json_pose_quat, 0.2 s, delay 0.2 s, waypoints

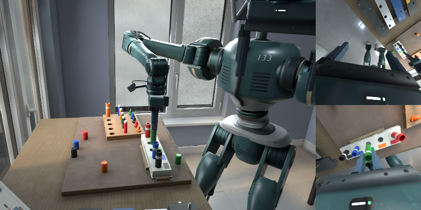R 383 -183 150, 1 0 -100, -66 -75 0, 20. L 508 225 424, 0 0 -100, 0 -100 0, 110. Base. Camera 950 371 509, -68 -65 -34, -70 71 4
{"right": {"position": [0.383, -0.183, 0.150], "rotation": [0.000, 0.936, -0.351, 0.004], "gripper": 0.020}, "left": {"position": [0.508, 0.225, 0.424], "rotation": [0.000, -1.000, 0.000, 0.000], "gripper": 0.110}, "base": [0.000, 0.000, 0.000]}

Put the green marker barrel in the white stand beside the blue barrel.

{"right": {"position": [0.382, -0.183, 0.146], "rotation": [0.003, 0.936, -0.352, 0.004], "gripper": 0.015}, "left": {"position": [0.508, 0.226, 0.423]}, "base": [0.000, 0.000, -0.001]}
